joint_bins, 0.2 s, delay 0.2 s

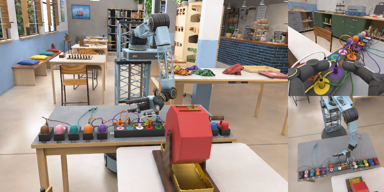R joints 1 71 7 100 62 -76 77, 804 -177 110, 50 -83 -26, -85 -52 1, 27, tips 0 -27 158, 30 124 157, 0 24 160, -30 123 158. Torso joints 641. Base. Camera 1984 -550 614, -91 29 -31, 30 95 4

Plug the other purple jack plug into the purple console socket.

124 119 132 138 134 124 128 41 128 129 128 128 128 128 128 128 128 128 129 128 128 128 128 128
